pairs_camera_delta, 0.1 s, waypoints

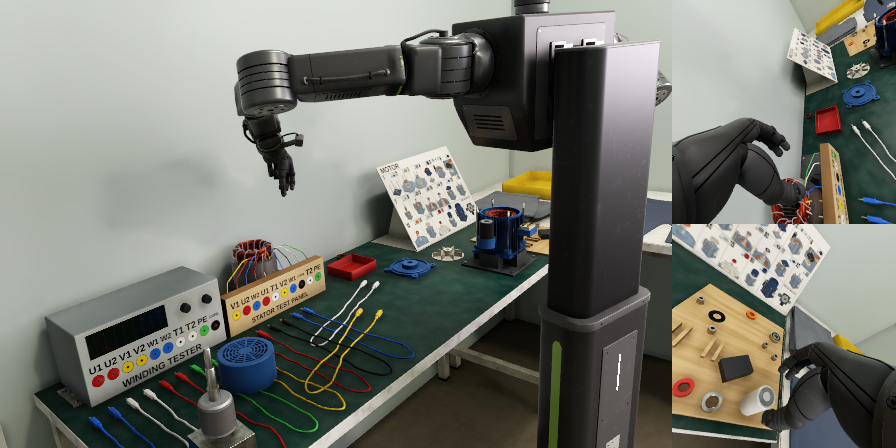R 739 -49 1752, 8 95 29, -45 -23 86, 48, tips 12 9 105, 20 70 106, 5 69 105, -8 34 55, -18 33 50. L -122 -86 1342, 7 95 29, -14 30 -94, 44, tips 13 -11 105, 20 -68 105, 5 -68 105, -8 -34 55, -18 -33 50. Base. Camera 627, -8 -95 -29

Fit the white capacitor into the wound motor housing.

R: position x=+2 y=+22 z=+5 rotation rx=-0.1 ry=+0.0 rz=-0.1 grip=-3 thumb thumb_x=+1 thumb_y=+3 thumb_z=+0 index index_x=+0 index_y=-2 index_z=+0 middle middle_x=+0 middle_y=-2 middle_z=+0 ring ring_x=+0 ring_y=+0 ring_z=+0 little little_x=+1 little_y=+0 little_z=+0 | L: position x=-1 y=+0 z=+0 rotation rx=+0.1 ry=+0.1 rz=-0.1 grip=-1 thumb thumb_x=+0 thumb_y=+0 thumb_z=+0 middle middle_x=+1 middle_y=+1 middle_z=+0 ring ring_x=+0 ring_y=+0 ring_z=+0 little little_x=-1 little_y=-1 little_z=-2 | base forward=+0 left=+0 turn_left=+0.0
